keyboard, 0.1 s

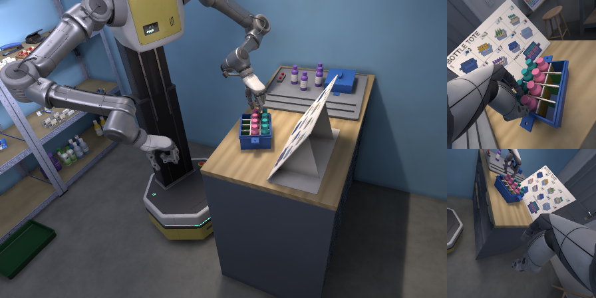R -278 719 846, 0 100 0, 93 0 37, 31, tips 13 18 134, 16 83 135, 7 47 80, -11 44 71. L 65 766 1233, 0 100 -2, -65 1 76, 16, tips 15 -28 134, 16 -73 135, 7 -47 72, -11 -44 64. Base. Camera 1700, -7 62 78, 99 11 0

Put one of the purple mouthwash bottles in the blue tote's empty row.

L> d9 r12 w11 q1 middle 0 0 1 ring 0 1 2
